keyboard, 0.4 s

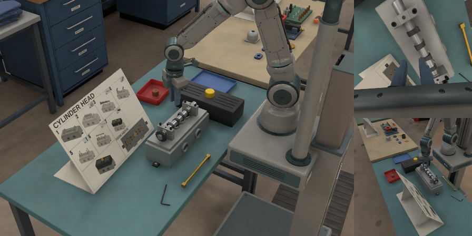R -9 946 1327, 0 100 0, 55 0 -84, 22. Camera 1144, 0 61 79, 100 0 0

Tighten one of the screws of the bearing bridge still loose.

> a19 r2 s32 q47
